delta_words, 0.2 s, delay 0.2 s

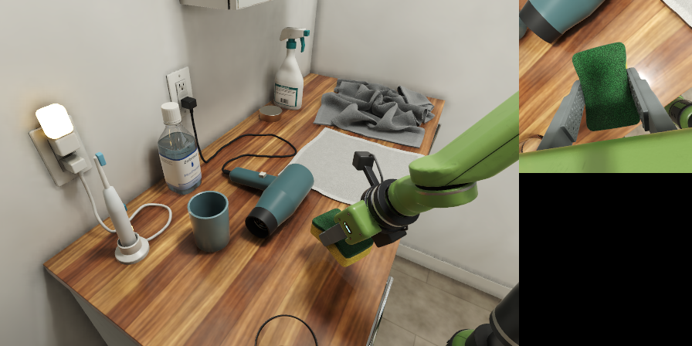R 141 414 362, -26 87 43, 86 0 51, 54. Camera 493, 0 61 79, 100 0 0

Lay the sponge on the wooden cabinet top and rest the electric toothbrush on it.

R right 21 down 3 away 36 cw 19 close 1
